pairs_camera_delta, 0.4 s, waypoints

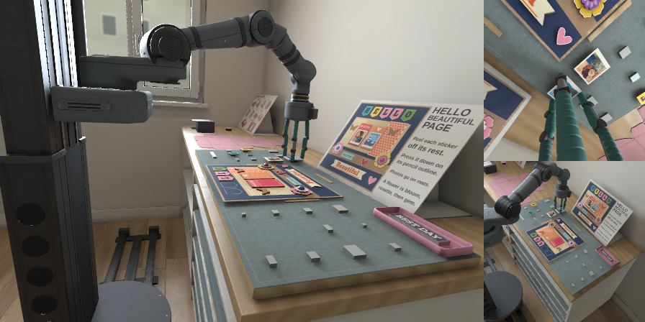R 195 -22 984, -7 97 25, -96 0 -27, 61. Base. Camera 251, 7 -97 -25

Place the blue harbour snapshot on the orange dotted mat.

position x=-10 y=-24 z=-26 rotation rx=+1.5 ry=-21.4 rz=-5.6 grip=-5 | base forward=+0 left=-1 turn_left=+0.0
